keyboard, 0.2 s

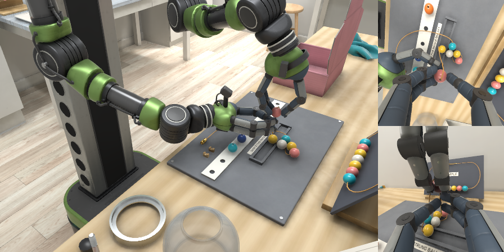R 198 435 613, 96 0 -29, -29 0 -96, 0, tips 0 -8 145, 12 7 146, -12 6 147. L 207 394 611, 0 100 0, 91 0 -42, 16, tips 0 18 145, 12 -15 147, -12 -16 147. Base. Camera 523, 0 59 81, 100 0 0

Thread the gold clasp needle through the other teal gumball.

L> x15
